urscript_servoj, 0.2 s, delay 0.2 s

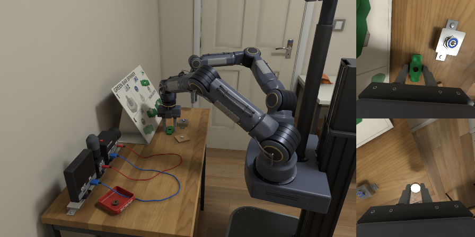R joints 46 50 68 82 -65 87 -146, 524 -311 68, 1 0 -100, -14 -99 0, 25. L joints -19 62 14 61 -33 70 -33, 566 -29 15, 0 0 -100, -96 -27 0, 40. Torso joints 411. Base. Camera 118 1050 631, 32 -84 -43, -94 -34 -1
servoj([0.7949, 0.8668, 1.1947, 1.4339, -1.1264, 1.5235, -2.5431]) # right
rq_move(197) # right
servoj([-0.3281, 1.0814, 0.2476, 1.0732, -0.5685, 1.2269, -0.5740]) # left
rq_move(163) # left
set_torso([0.411])
set_base([0.000, 0.000, 0.0000])

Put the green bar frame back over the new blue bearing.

servoj([0.7958, 0.8669, 1.1948, 1.4355, -1.1270, 1.5218, -2.5424]) # right
rq_move(255) # right
servoj([-0.3222, 1.0764, 0.2737, 1.0634, -0.5849, 1.2524, -0.5663]) # left
rq_move(254) # left
set_base([0.000, 0.000, 0.0001])
